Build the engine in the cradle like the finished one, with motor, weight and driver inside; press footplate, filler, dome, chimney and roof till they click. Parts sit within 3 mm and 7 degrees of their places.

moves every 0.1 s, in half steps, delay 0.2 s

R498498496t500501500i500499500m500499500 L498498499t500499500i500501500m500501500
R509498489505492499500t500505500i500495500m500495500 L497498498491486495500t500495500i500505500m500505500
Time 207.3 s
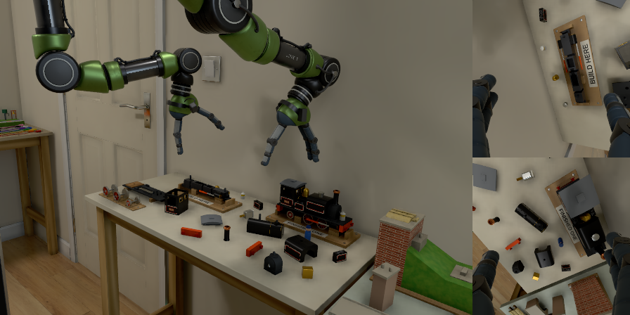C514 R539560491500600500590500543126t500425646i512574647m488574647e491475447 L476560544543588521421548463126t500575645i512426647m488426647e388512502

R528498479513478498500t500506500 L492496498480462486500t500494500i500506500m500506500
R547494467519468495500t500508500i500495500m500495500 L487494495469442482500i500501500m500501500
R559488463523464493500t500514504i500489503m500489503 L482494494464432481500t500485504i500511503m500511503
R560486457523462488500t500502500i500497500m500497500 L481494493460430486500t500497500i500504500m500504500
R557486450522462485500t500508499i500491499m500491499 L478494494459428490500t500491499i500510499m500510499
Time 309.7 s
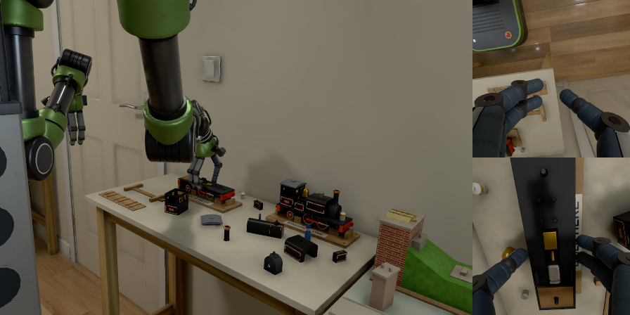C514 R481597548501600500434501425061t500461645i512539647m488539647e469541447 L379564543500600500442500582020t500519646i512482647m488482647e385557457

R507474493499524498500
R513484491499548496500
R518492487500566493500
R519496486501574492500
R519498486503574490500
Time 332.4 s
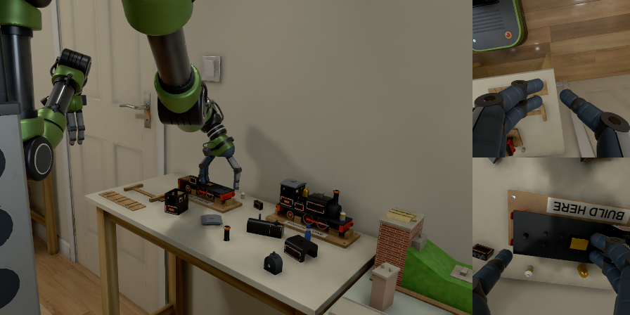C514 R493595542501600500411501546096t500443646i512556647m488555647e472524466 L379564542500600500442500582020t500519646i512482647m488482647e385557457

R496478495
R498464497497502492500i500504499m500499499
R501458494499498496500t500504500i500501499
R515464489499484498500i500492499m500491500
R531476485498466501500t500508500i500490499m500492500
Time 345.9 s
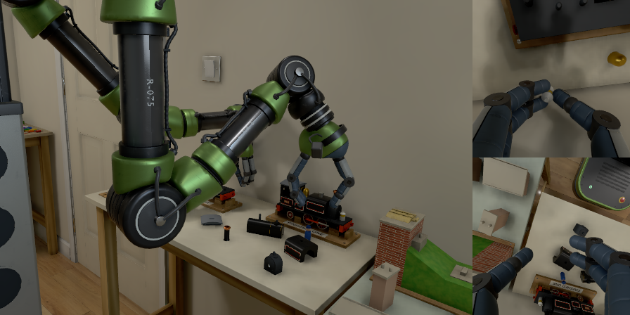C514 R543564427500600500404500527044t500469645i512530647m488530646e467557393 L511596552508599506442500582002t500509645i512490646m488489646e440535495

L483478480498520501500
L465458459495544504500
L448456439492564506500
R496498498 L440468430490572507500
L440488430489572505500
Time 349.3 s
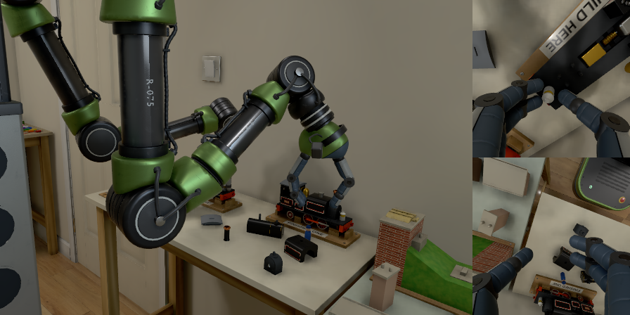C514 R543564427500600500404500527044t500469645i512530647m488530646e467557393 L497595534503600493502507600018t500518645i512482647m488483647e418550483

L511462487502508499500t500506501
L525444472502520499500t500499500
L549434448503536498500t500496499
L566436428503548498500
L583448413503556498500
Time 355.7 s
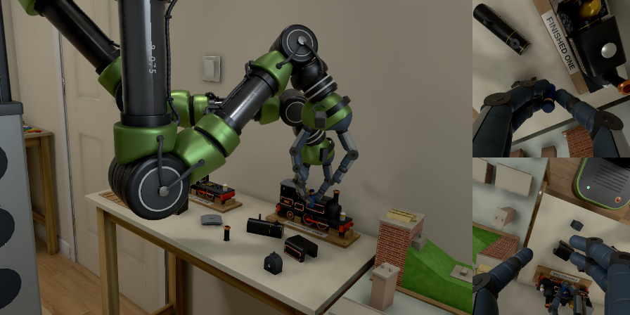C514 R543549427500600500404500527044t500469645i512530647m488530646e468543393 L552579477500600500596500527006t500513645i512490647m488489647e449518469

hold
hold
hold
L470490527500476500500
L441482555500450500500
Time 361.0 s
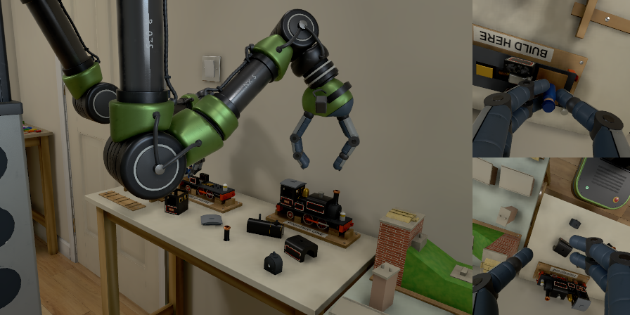C514 R543545427500600500404500527044t500469645i512530647m488530646e466538393 L466592560503600500414502551008t500514646i512489647m488488647e416529493

Lt500505500i500494500m500495500
Lt500503500
hold
hold
L499490498
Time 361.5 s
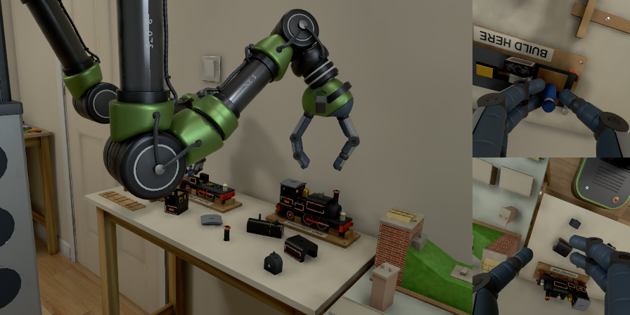C514 R543545427500600500404500527044t500469645i512530647m488530646e466538393 L466592560503600500414502551019t500519646i512482647m488482647e416529493

L499480498t500504500i500497500m500496500
L499466498t500505500i500495500m500495500
L500456497t500503500i500497500m500497500
L504442492501496494500t500508500i500492500m500492500
L512434482502488486500
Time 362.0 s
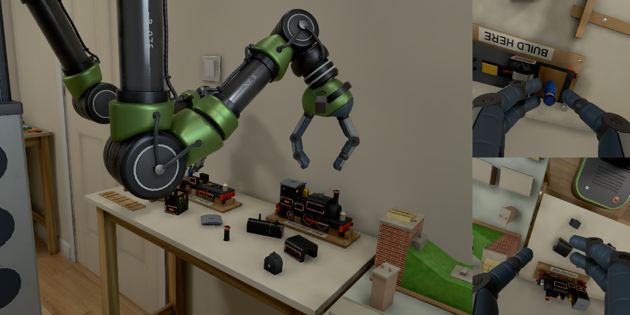C514 R543545427500600500404500527044t500469645i512530647m488530646e466538393 L466588560503600500414502551026t500522646i512479647m488479647e415529493

L532444462503474470500
L555462443504462455500
L576480428499456447500
L586488421492452444500
L589492418484450447500
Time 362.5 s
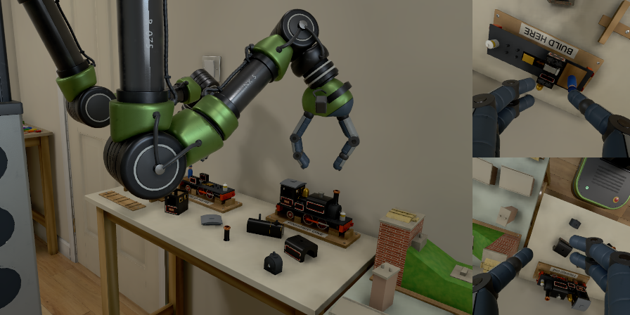C514 R543545427500600500404500527044t500469645i512530647m488530646e466538393 L474577553522597504409519537040t500529646i512472647m488472647e413531490

L588498414476448453500
L587500412469446461500
L585504406463444470500
L581508404458442479500
L579510401453442487500
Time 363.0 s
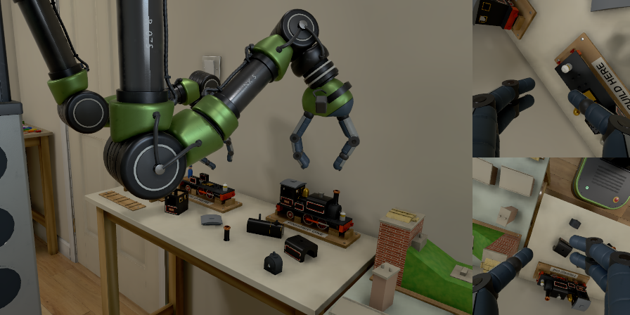C514 R543545427500600500404500527044t500469645i512530647m488530646e467538393 L494576534553585507415553495040t500529646i512472647m488472647e409533483

L573514400452442498500
L568518399450442509500
L559522398450444519500
L549526398451446528500
L543532400454448536500
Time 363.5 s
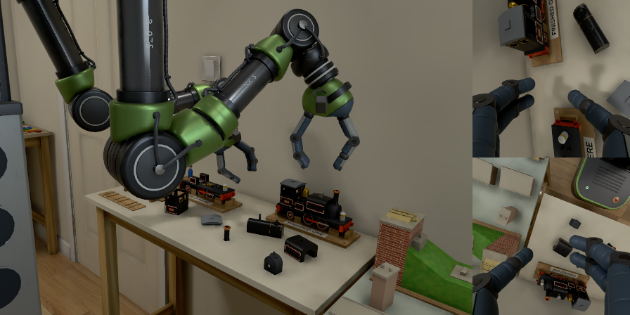C514 R543545427500600500404500527044t500469645i512530647m488530646e467538393 L512579510552586501433541438040t500529646i512472647m488472647e418531482

L540540405459448539500
L541546416465448537500
L537546431473452532500
L524532458484468519500
L510516480
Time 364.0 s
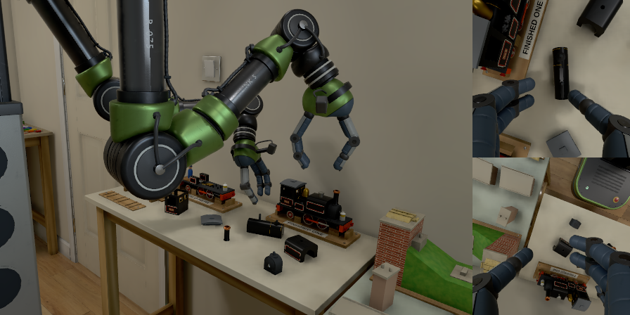C514 R543545427500600500404500527044t500469645i512530647m488530646e467538393 L521589490528595491459504409040t500529646i512472647m488472647e432524483

hold
hold
hold
hold
hold
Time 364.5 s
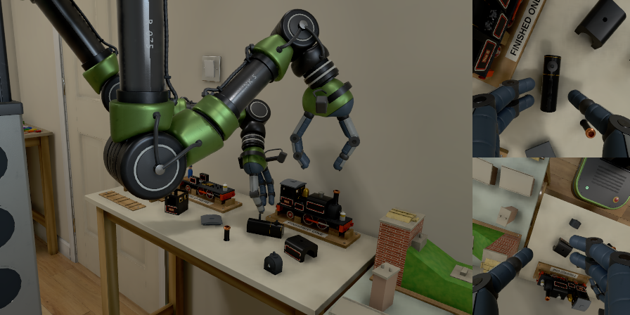C514 R543545427500600500404500527044t500469645i512530647m488530646e466538393 L523591488526596490465500406040t500529646i512472647m488472647e434523483

hold
L497498502
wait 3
L496522498
L493544497500498500500
L493560497
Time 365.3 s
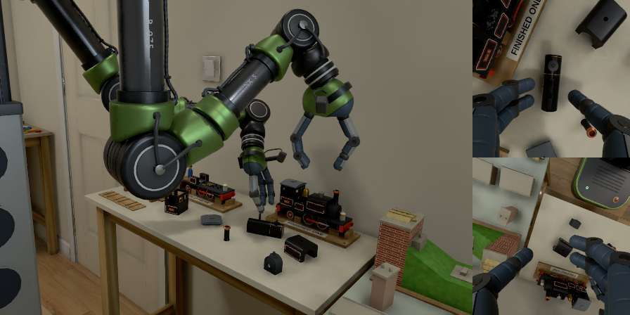C514 R543545427500600500404500527044t500469645i512530647m488530646e467538393 L523592488526596490464500407040t500529646i512472647m488472647e434523483

L494562499
L497554500
L498542501t500495500i500505500m500505500
L497526500t500494500i500506500m500506500
L497512500i500506500
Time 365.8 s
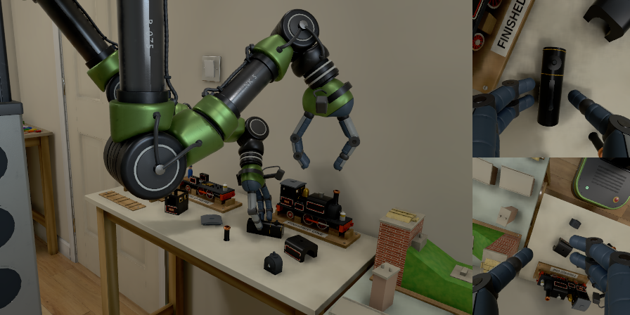C514 R543545427500600500404500527044t500469645i512530647m488530646e467538393 L522604488526596490465499406039t500529646i512473647m488472647e437520484

L497504500t500494500i500506500m500506500
Lt500497499i500503499m500503499
Lt500493498i500506498m500506498
L497496500t500489496i500509497m500509497
L497486500t500487495i500510497m500509497
L497470500i500510497m500510498
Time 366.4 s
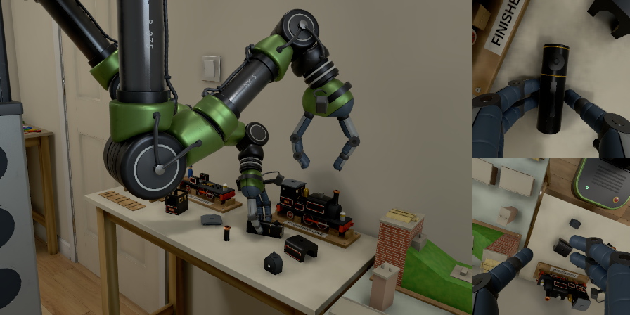C514 R543545427500600500404500527044t500469645i512530647m488530646e466538393 L522606488526596490465500406027t500523645i512479647m488479647e438520484

L497444500m500510497
L497428500i500511497
L497442500
L497468500
hold
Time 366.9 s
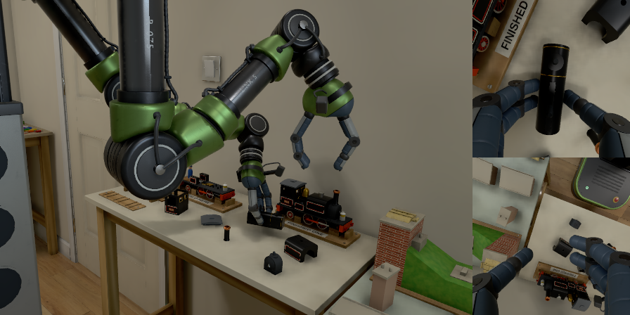C514 R543545427500600500404500527044t500469645i512530647m488530646e466538393 L522597488526596490465500406025t500521645i512479647m488479647e434523483

hold
hold
R479498512500516500500 L491486509513524493500
R464500526500532500500 L484474519525546484500
R450518536500542500500 L477468526535562480500
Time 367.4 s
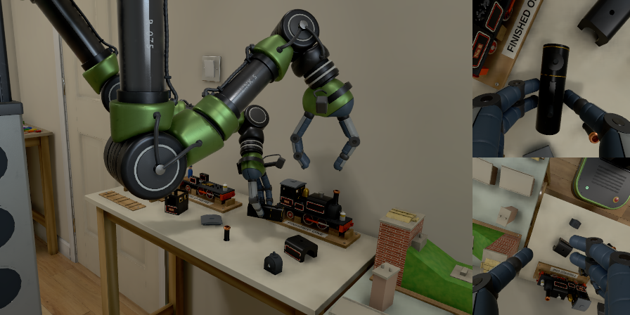C514 R543545427500600500404500527044t500469645i512530647m488530646e467538393 L522595488526596490465500406025t500521645i512479647m488479646e434523483

R445540540500546500500 L476468532539566479500
R446572539500544500500 L475470538540566481500
R450596536500542500500 L475474540542566482500
R458616530501536502500 L476476542541566485500
R466626525501530502500 L474480543542568490500
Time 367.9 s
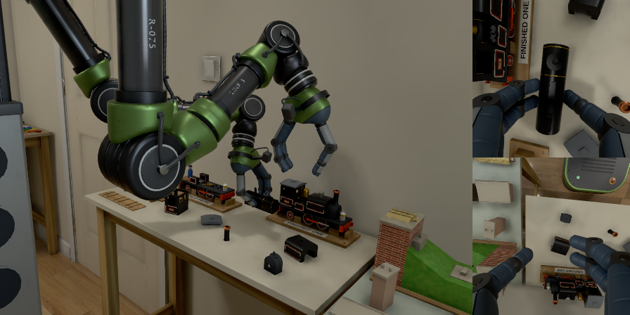C514 R534551434501600500416501554044t500469645i512530647m488530646e466538391 L519589494537593500432527432025t500521645i512479647m488479646e428527480

R474630519501522502500 L471480545540568494500
R478630514500516500500 L467484546539568499500
R483620510500512500500 L464484546536570506500
R486602505502510499500 L461486545535570511500
R492566503 L460486546533570515500
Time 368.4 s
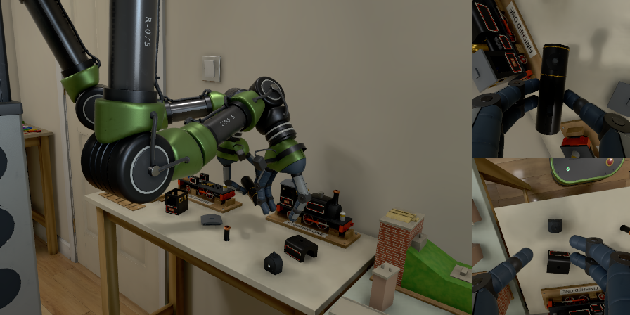C514 R527581440500600499430500571044t500469645i512530647m488530646e462537385 L513584505546589506412546491025t500521645i512479647m488479646e420531477

R496530501 L460490546531570519500
L460490546528572522500
L461492545528572525500
R497498500 L461492545524572527500
L463494544523570528500
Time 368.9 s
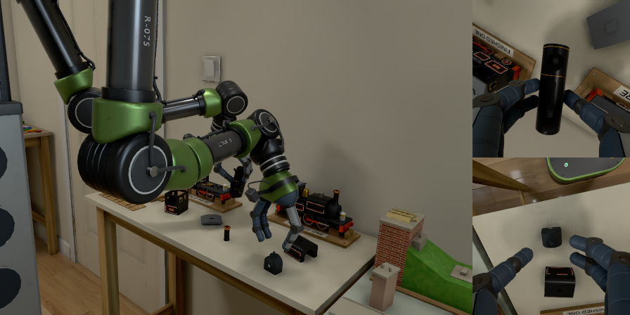C514 R526593441500600500432500574044t500469645i512530647m488530646e462537384 L505582515539592505416533543025t500521645i512479647m488479646e417532477

L463496544521570529500
L463496544519570530500
L464498543518570532500
L466498542516572533500
L467500543516572533500
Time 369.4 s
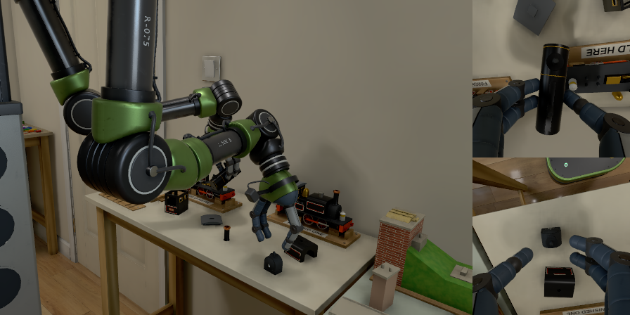C514 R525593441500600500432500574044t500469645i512530647m488530646e462537384 L496581526518598505452505588025t500521645i512479647m488479646e413533477

L468500545516572533500
L470502544513570532500
L470504541513572532500
L470508541512572531500
L470510541514574529500t500489497i500511496
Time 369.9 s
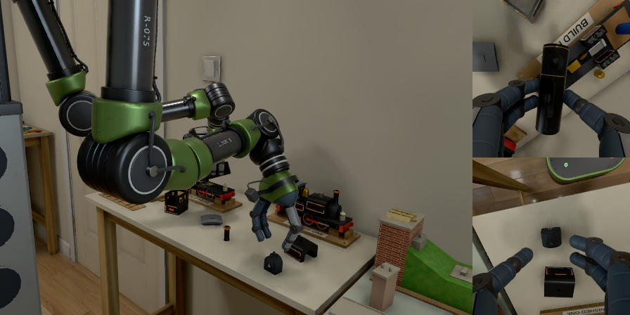C514 R525592441500600500432500574044t500469645i512530647m488530646e462537384 L489582536497599511506489599025t500521645i512479647m488479646e410534477

L472512540514574527500
L474514536513570525500
L482510523509548516500
hold
hold
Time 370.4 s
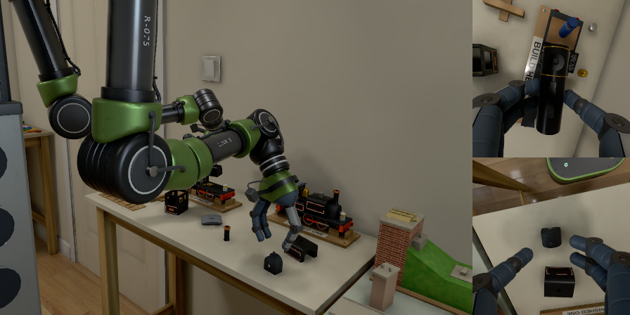C514 R525592441500600500432500574044t500469645i512530647m488530646e462537384 L483584544486596524555487582025t500522645i512480646m488479646e405535476

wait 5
L498500497
hold
hold
hold
L499506498503502498500
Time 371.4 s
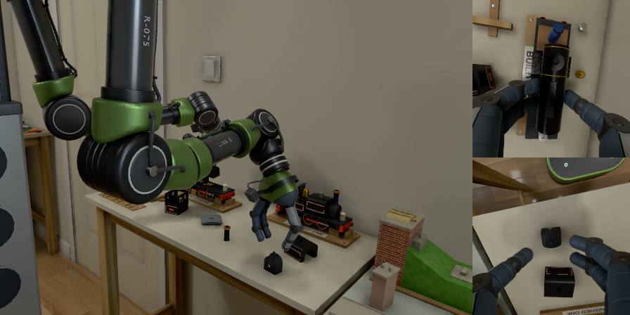C514 R525592441500600500432500574044t500469645i512530647m488530646e462537384 L482585546486595528563487576025t500522645i512480646m488479646e403536476

L500512497505502496500
L499516496505502496500
L499514496
L496508495
L494502495500500500500
L496500498494500505500
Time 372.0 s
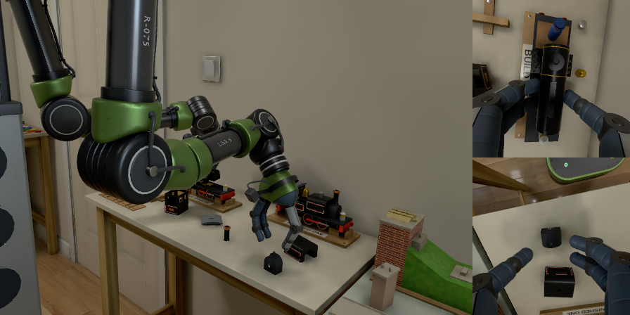C514 R525592441500600500432500574044t500469645i512530647m488530646e462537384 L483588545488595530564484575025t500522645i512480646m488479646e402536475

L500500500487500512500
L504500505482500516500
L504502505482500516500
L504506505488500511500
L501514502
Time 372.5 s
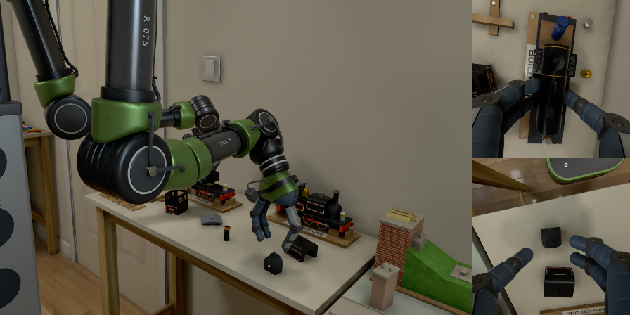C514 R525592441500600500432500574044t500469645i512530647m488530646e462537384 L482588545482595524565493576025t500522645i512480646m488479646e405535477

L499516498
L499514498
L500512500
L498512501
hold
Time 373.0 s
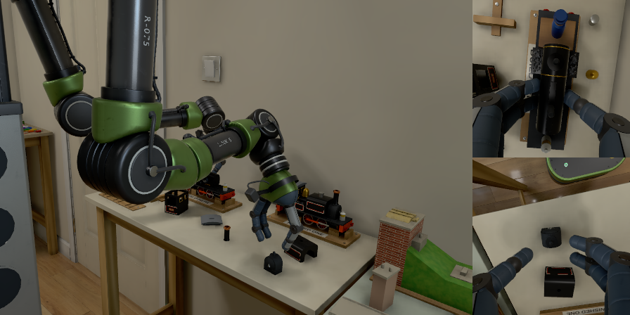C514 R525592441500600500432500574044t500469645i512530647m488530646e462537384 L483591545478596519565500576025t500522645i512480646m488479646e408534479

hold
hold
hold
R500500500 L499500498
L499502498t500491498i500508498m500508498
L499500498t500497499i500503499m500503499
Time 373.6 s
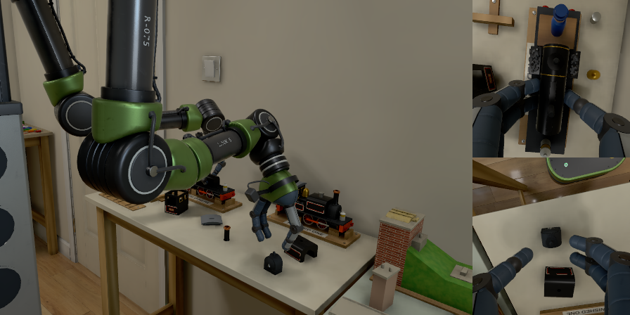C514 R525592441500600500432500574044t500469645i512530647m488530646e462537384 L483593546478596519565500576025t500522645i512480646m488479646e408534479

Lt500501500i500499500m500499500
Lt500502500i500498500m500498500
L497492500t500503500i500497500m500497500
L497470502499498498500t500504500i500496500m500496500
L491446509500492497500
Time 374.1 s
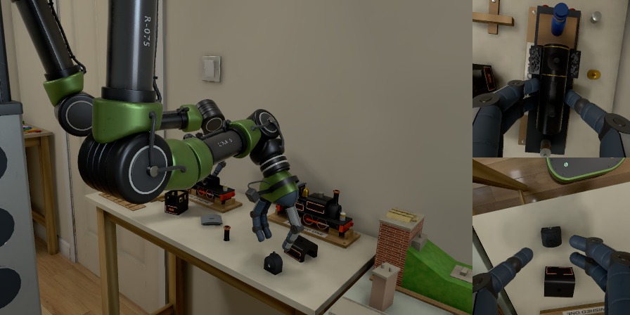C514 R526593441500600500432500574044t500469645i512530647m488530646e462537385 L483593546478596519565500576029t500524645i512478647m488478646e408534479

L475432533503472490500i500497500m500497500
L453434561504452485500t500499500i500501500m500499500
L436446586505436479500t500496499i500504499m500503499
L428460599504428478500t500497500i500504500m500503500
L426476603502426479500t500496500i500505500m500504500
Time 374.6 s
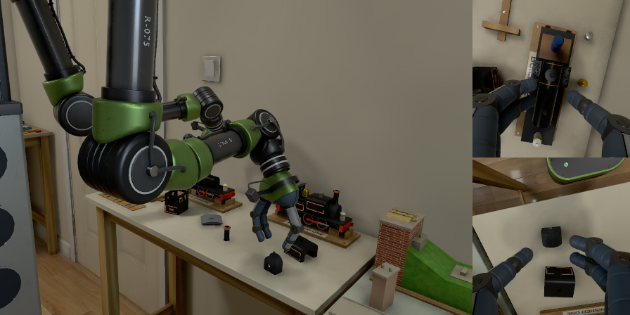C514 R526593441500600500432500574044t500469645i512530647m488530646e462537385 L478582552481597516549495587035t500527645i512475647m488474646e408534482

L425486604502426482500t500496500m500504500
L425494604502426482500t500496500i500503500m500504500
L423502602500426483500t500497499i500503499
L423512602498426484500t500499500i500501500
L425520601498428487500t500497499i500503499m500502499
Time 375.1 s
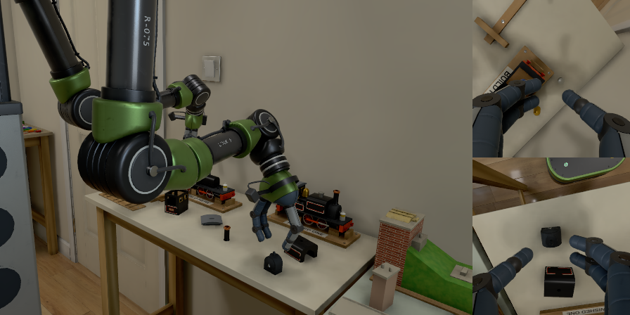C514 R526593441500600500432500574044t500469645i512530647m488530646e462537385 L462578575490599509494491599024t500521645i512480647m488479646e409531492

L427532600496428488500t500500501i500500501m500501501
L430542595496432488500t500497499i500503499m500503499
L440550581496440491500t500493497i500506498m500506498
L454552563497452492500t500501500i500499500m500499500
R499500498 L471536535498470497500m500498501
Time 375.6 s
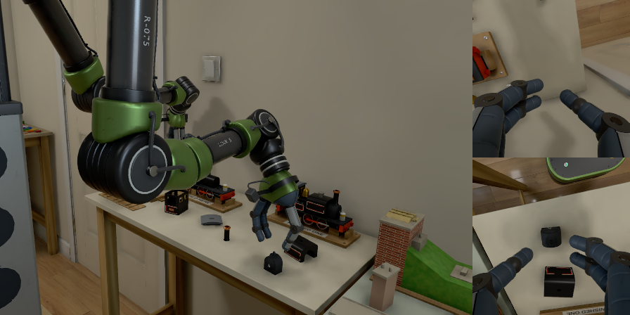C514 R526593441500600500432500574044t500469645i512530647m488530646e462537384 L448584595497600502446496584020t500519645i512482646m488481646e412525507

L486518515
Lt500502501
Lt500501501
hold
hold
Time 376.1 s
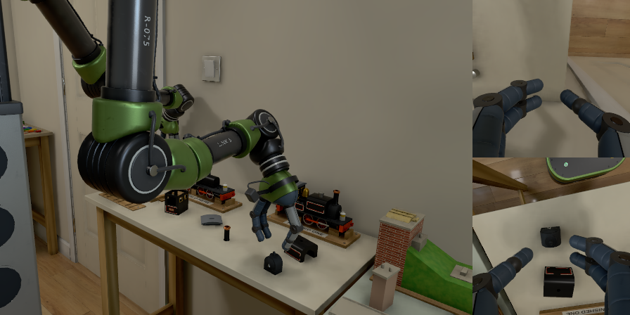C514 R525593441500600500432500574044t500469645i512530647m488530646e462537384 L442591604500600500429500570021t500520645i512482646m488481646e413518517

hold
L500498497
hold
R500500497
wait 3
R499520498
R499540498
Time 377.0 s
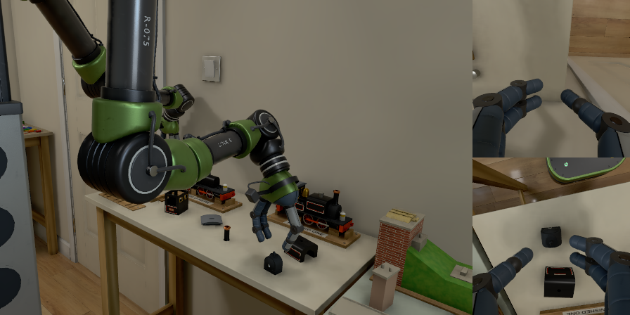C514 R526593441500600500432500574044t500469645i512530647m488530646e462537384 L442591604499600500429500570022t500521646i512481646m488481646e414518517

R499554498
R499554498500500500500
R499548498
R499538498t500504500i500495500m500496500
R499524498m500495500
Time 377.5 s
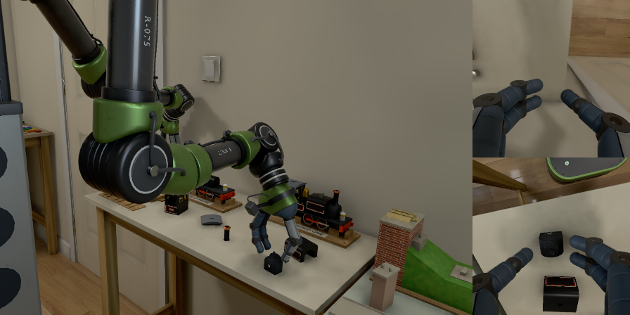C514 R526602441500600500432500574044t500469645i512530647m488530646e462537385 L442591604499600500429500570022t500521646i512481646m488481646e414518517

R500512497t500504500i500494500
Rt500504500i500494500m500495500
Rt500504500m500495500
R499500498t500504500
R499498498t500501500i500498499m500499500
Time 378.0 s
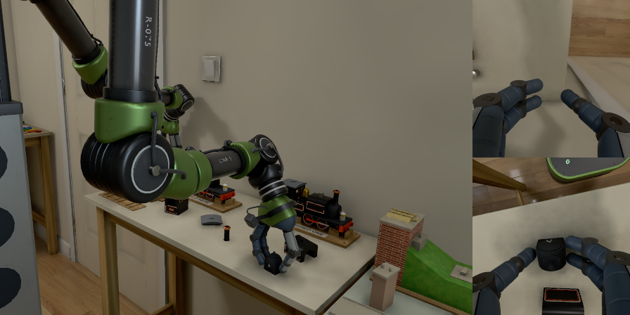C514 R526606441500600500432500574034t500473645i512524647m488525646e462537385 L442591604499600500429500570022t500521646i512481646m488481646e414518517

R499488498t500505498i500495498m500497499
R499472498t500509497i500492497m500494498
R499446498t500510497i500492498m500493498
R499430498t500510497i500491498m500492498
R499442498
